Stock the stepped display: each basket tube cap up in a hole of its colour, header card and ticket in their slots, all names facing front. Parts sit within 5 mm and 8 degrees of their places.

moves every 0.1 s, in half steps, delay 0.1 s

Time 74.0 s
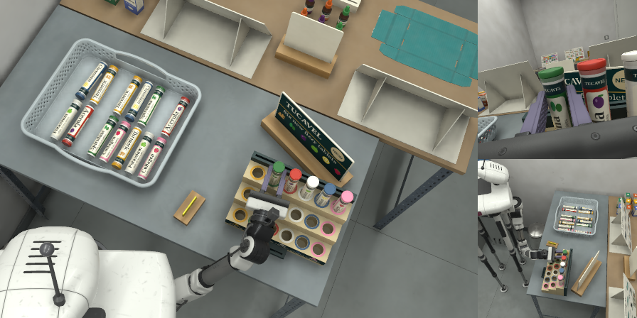C568 R553854383528489595596500472028e475922304

hold
R500500500500494500500
R499502502500486500500
R500500500500484500500
R500500500500490500500
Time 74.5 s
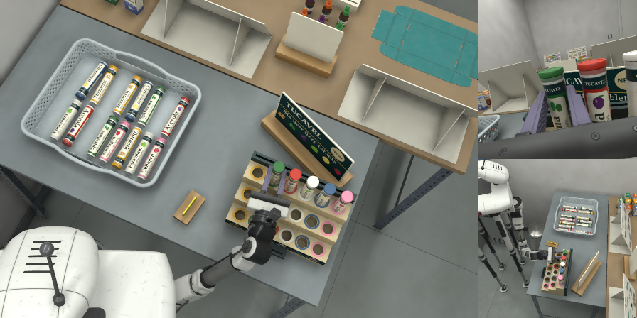C568 R553854384524489596597500476028e476921303

hold
hold
R500500500500500500510
R500500500500500500507
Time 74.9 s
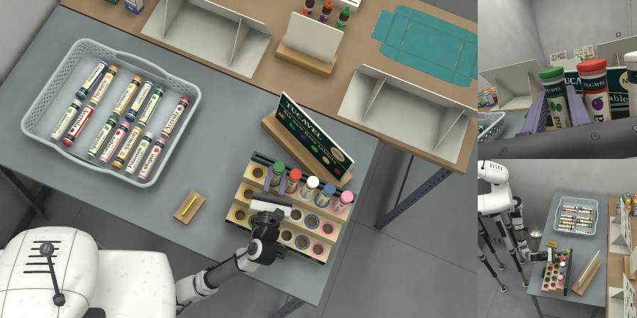C568 R553854384520489597598500480028e478920303

hold
hold
R498502499
R497502487
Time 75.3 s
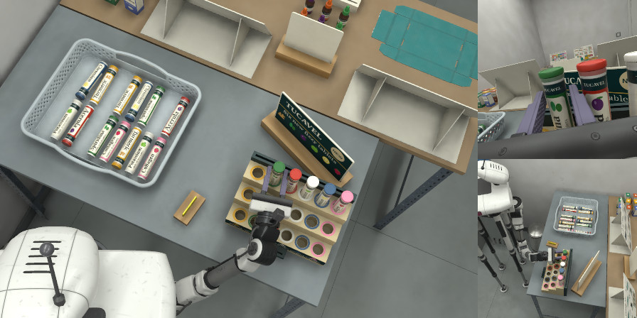C568 R553854384520489597598500480035e478920303

R495504473
R492504454
R485504444498498499500
R466490456487492503500
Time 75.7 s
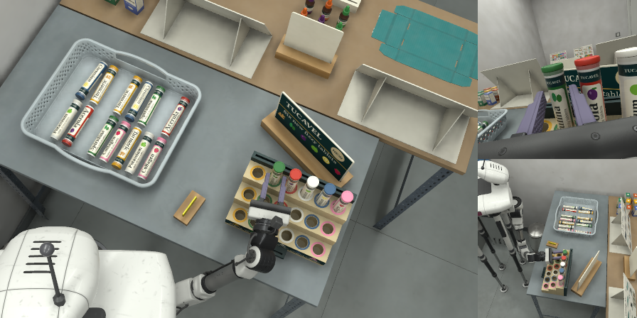C568 R552855377520489597598500480035e475921302

R443476481475484506500
R427468504467482508500
R421472521464482509500e562460479
R414476538462484510500
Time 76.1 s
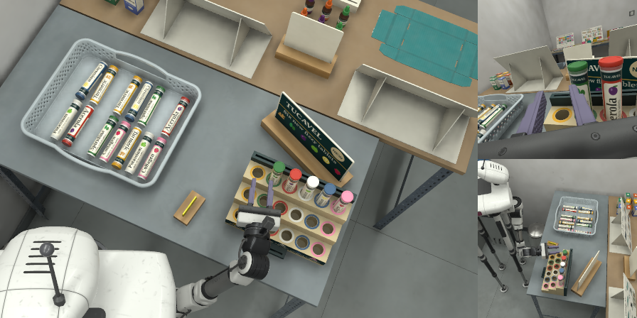C568 R540850374510507599599502490035e480919298

R412482548460486509500
R407486559461488507500
R406492565461492507500
R407498570461494507500
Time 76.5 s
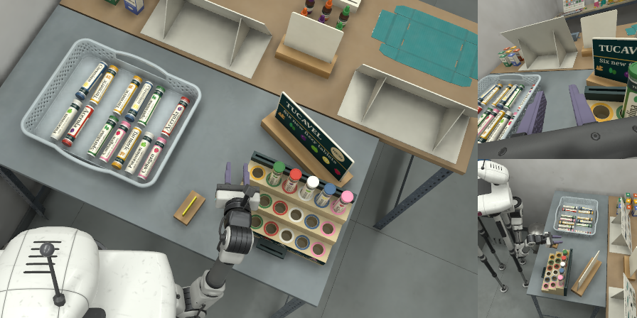C568 R522847385500534594600507497035e493909297

R408504573462496508500
R410508574465498507500
R412512575465498507500
R415514578465498507500e551416565
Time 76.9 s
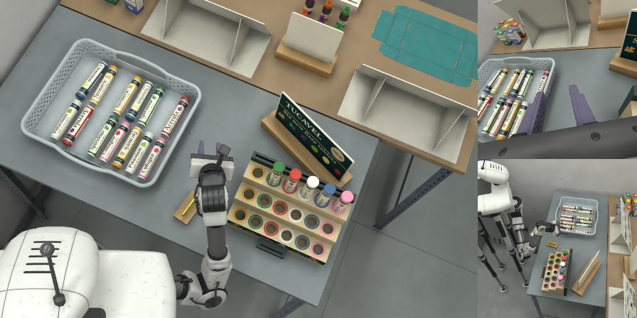C568 R503848400496557582599512497035e507895306

R415518578467500508500e544410564
R416522577467502508500e539402566
R417526578467502508500e527404576
R419528578468502506500e510416588
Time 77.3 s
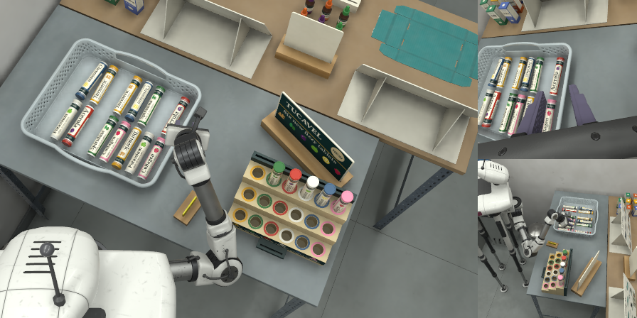C568 R486851416492575566598516493035e516877320

R420530577470502507500e499418589
R420532577470504507500e488428592
R422536577470504507500
R422538577471504510500
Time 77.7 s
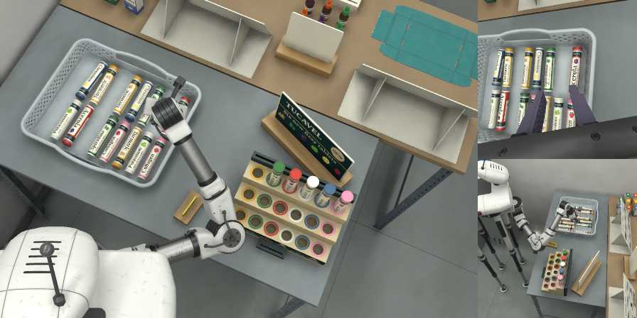C568 R470858432489587548597519487035e517859338

R422540577471504508500
R423542576471506508500
R424546574471506508500
R424550574471506508500
